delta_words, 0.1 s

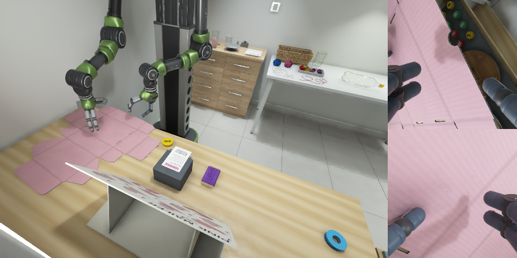R -451 586 681, 18 90 -39, 39 -43 -82, 61, tips 0 -37 144, 12 41 146, -12 41 146. L -273 573 809, -58 79 -22, 74 62 27, 66, tips 0 42 146, 12 -41 146, -12 -41 146. Base. Camera 619, 5 64 77, 100 -7 0

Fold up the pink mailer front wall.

R right 2 down 11 near 1 tipnear 1 tipright 1 open 13t500487503i500500500m500500500 L near 1 tipaway 0 open 1t500501499i500500500m500500500 B500500500
